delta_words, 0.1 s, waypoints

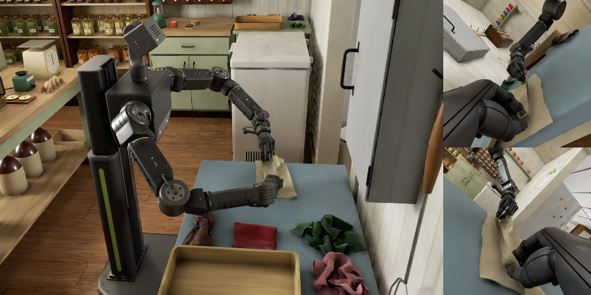R 158 897 1326, 16 87 47, 27 -50 82, 0, tips 13 37 103, 20 48 106, 5 46 104, -8 36 47, -18 35 43. L 155 897 1569, 5 86 -50, -9 50 86, 0, tips 14 -36 103, 20 -47 105, 5 -45 104, -9 -36 47, -18 -35 42. Base. Camera 1675, -1 47 88, 100 3 0

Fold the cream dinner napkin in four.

R left 16 down 1 near 1 tipaway 0 open 1t501505498i499493498m500497499r500500500l500500500 L left 16 tipaway 0t500494498i499505498m500503499r501501500l501502501 B501500500
